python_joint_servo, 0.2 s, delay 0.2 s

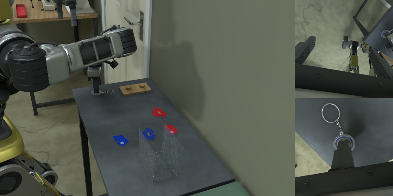R joints 90 -3 -112 80 -87 68 -60, 404 75 16, 1 0 -100, -62 -79 -1, 0. L joints -30 130 36 104 123 -81 34, 412 299 262, 0 0 -100, 0 -100 0, 110. Torso joints 405. Base. Camera -170 -888 672, 57 63 -53, 76 -65 4
right.servo_j([1.566, -0.053, -1.960, 1.392, -1.510, 1.185, -1.042])
right.gripper.move(0.000)
left.servo_j([-0.531, 2.268, 0.626, 1.809, 2.139, -1.417, 0.587])
left.gripper.move(0.110)
torso.move(0.405)
base.move(0.000, 0.000, 0.000)

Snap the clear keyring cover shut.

right.servo_j([1.546, -0.060, -1.973, 1.376, -1.519, 1.172, -1.046])
left.servo_j([-0.536, 2.270, 0.627, 1.801, 2.141, -1.418, 0.582])
